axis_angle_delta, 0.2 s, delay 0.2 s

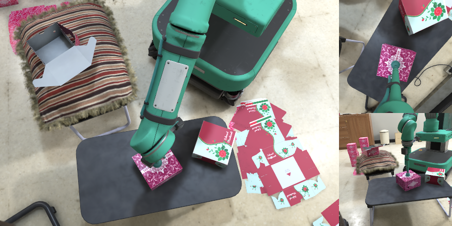R 701 136 327, 0 0 -100, 0 100 0, 0. Camera 822 261 1285, -28 -19 -94, -56 83 1

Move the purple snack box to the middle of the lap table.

position: 0.0 -0.1 -0.4
